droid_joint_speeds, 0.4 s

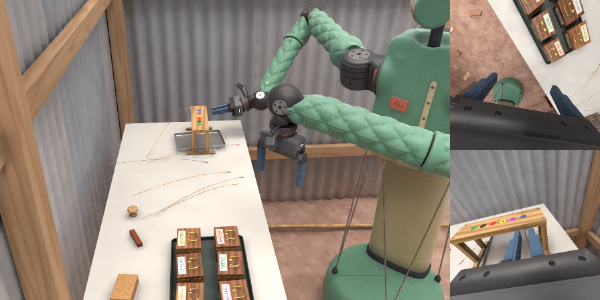R joints 76 134 -118 137 -33 -52 122, 287 -782 909, 69 -69 -21, -71 -71 0, 16. L joints 94 15 -80 88 -87 101 -107, 782 -114 1093, 0 0 -100, 0 -100 0, 110. Torso joints 617. Camera 1665 441 1740, -67 -56 -49, -65 76 0

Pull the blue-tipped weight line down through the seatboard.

[-0.14, -0.22, 0.15, -0.18, 0.38, 0.12, -0.07, 0.85, 0.00, 0.01, 0.00, 0.01, 0.00, 0.00, 0.00, 0.00, -0.002]
